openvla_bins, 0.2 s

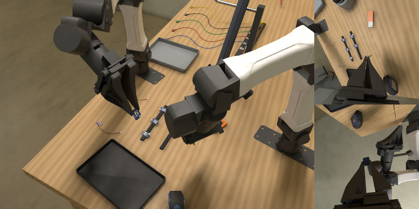R -57 10 661, 66 74 -9, 67 -55 50, 17. L 133 55 768, -11 33 94, 41 87 -26, 4. Camera 1544, 0 -68 -73

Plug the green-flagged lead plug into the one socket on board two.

130 130 128 127 128 128 44 130 141 123 135 115 99 0
